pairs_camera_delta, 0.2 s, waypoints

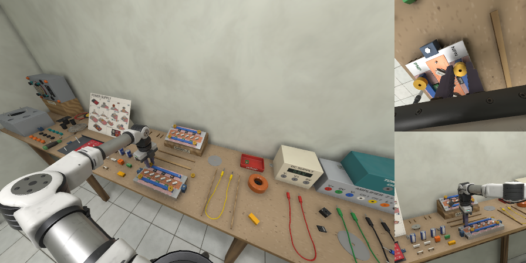R -263 180 737, 0 81 59, 53 -50 69, 22. Base. Camera 638, 0 -81 -59

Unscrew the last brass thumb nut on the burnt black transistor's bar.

rotation rx=+0.0 ry=-22.6 rz=-16.5 grip=-22 | base forward=+0 left=+0 turn_left=+0.0
